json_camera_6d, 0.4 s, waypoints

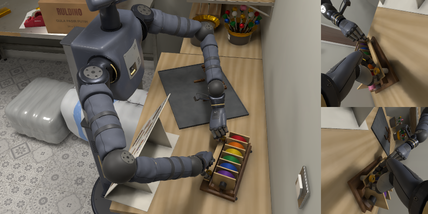R 191 262 1288, 48 64 60, 1 -69 72, 17, tips 14 23 124, 15 67 125, 7 44 65, -10 41 58, -22 39 53. L 274 134 1417, 44 76 48, 40 -65 65, 15, tips 16 -26 124, 15 -69 125, 7 -43 65, -10 -40 58, -22 -41 53. Base. Camera 1170, -4 -72 -69
{"right": {"position": [0.191, 0.262, 1.288], "rotation": [-0.875, 0.343, 0.342, 0.011, -0.692, 0.722], "gripper": 0.017, "thumb": [0.014, 0.023, 0.124], "index": [0.015, 0.067, 0.125], "middle": [0.007, 0.044, 0.065], "ring": [-0.010, 0.041, 0.058], "little": [-0.022, 0.039, 0.053]}, "left": {"position": [0.274, 0.134, 1.417], "rotation": [-0.804, 0.087, 0.589, 0.404, -0.647, 0.647], "gripper": 0.015, "thumb": [0.016, -0.026, 0.124], "index": [0.015, -0.069, 0.125], "middle": [0.007, -0.043, 0.065], "ring": [-0.010, -0.040, 0.058], "little": [-0.022, -0.041, 0.053]}, "base": [0.000, 0.000, 0.000]}

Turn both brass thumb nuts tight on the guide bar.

{"right": {"position": [0.191, 0.262, 1.289], "rotation": [-0.829, 0.543, 0.135, -0.311, -0.647, 0.697], "gripper": 0.008, "thumb": [0.015, 0.033, 0.124], "index": [0.015, 0.065, 0.125], "middle": [0.007, 0.044, 0.075], "ring": [-0.010, 0.040, 0.066], "little": [-0.021, 0.039, 0.060]}, "left": {"position": [0.276, 0.134, 1.417], "rotation": [-0.875, 0.401, 0.270, -0.096, -0.692, 0.716], "gripper": 0.009, "thumb": [0.015, -0.029, 0.125], "index": [0.015, -0.061, 0.126], "middle": [0.006, -0.043, 0.074], "ring": [-0.010, -0.040, 0.066], "little": [-0.021, -0.039, 0.060]}, "base": [0.000, 0.000, 0.000]}
